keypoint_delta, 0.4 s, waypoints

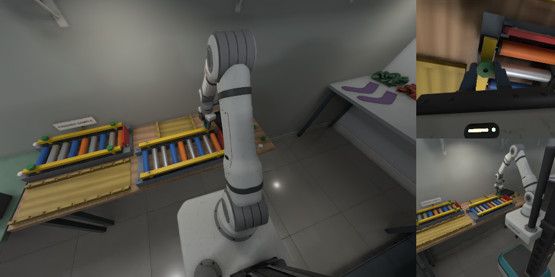R -7 639 591, 0 100 0, 57 0 -82, 29. Base. Camera 740, 0 79 61, 100 0 0

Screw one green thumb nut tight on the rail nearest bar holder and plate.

R500499501542501497462501503 B501500500
